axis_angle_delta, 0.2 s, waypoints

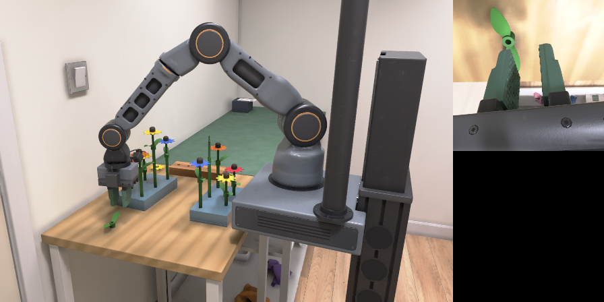R 500 212 81, -1 1 -100, -97 -24 1, 23. Base. Camera -130 997 544, 36 -88 -31, -93 -38 1

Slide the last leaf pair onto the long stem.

position: 2.0 1.2 -1.9; rotation: -0.54 -0.32 0.78 0.8
base: 0.0 0.0 0.0
